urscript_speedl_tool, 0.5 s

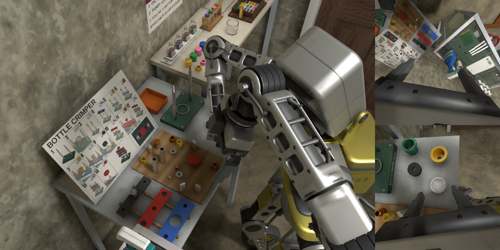R 140 1102 827, 14 85 51, 96 0 -27, 68. L 59 603 415, -29 96 0, 3 1 -100, 110. Base. Camera 1953, 0 78 63, 100 0 0

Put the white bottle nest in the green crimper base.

speedl(in_tool([0.000, 0.002, 0.047, 0.00, -0.01, 0.00]), a=5) # right
rq_move(98) # right
speedl(in_tool([0.000, 0.000, 0.000, 0.00, 0.00, 0.00]), a=5) # left
rq_move(0) # left
set_base([0.000, 0.000, 0.000])
